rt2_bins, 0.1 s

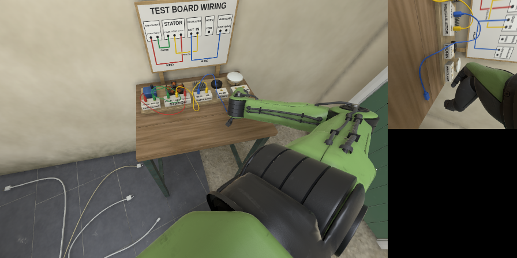R 366 -579 88, -24 -78 -58, 96 -29 -2, 23, tips 15 20 124, 15 73 125, 7 44 75, -10 40 66. Base. Camera 107 -46 613, 46 -37 -81, -63 -78 0

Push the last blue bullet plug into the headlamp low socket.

0 125 125 120 132 126 125 193 128 128 128 128 128 128 128 128 128 128 128 128 128 128 128
